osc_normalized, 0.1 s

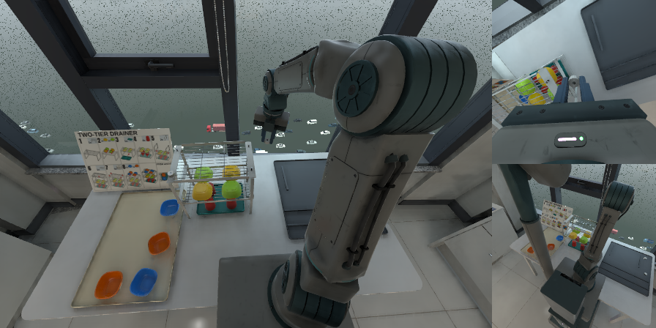R 526 33 331, 8 4 -100, -34 -94 -6, 21. Base. Camera 2 145 790, 66 -4 -75, -6 -100 0

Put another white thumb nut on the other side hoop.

[0.005, 0.112, 0.007, -0.014, 0.028, 0.111, 1.00, 0.000, 0.000, 0.000]
